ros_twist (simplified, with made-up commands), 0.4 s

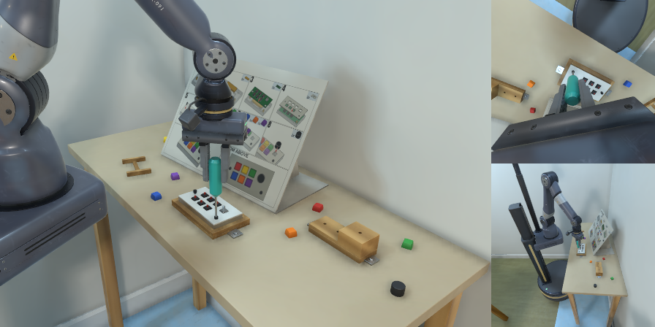R 261 -282 925, 0 0 -100, -31 95 0, 24. Camera -389 -670 1308, 81 40 -43, 45 -89 1

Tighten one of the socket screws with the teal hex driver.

twist: {linear: {x: 0.002, y: -0.004, z: -0.002}, angular: {x: 0.02, y: 0.01, z: -0.52}}
gripper: {position: 0.000}
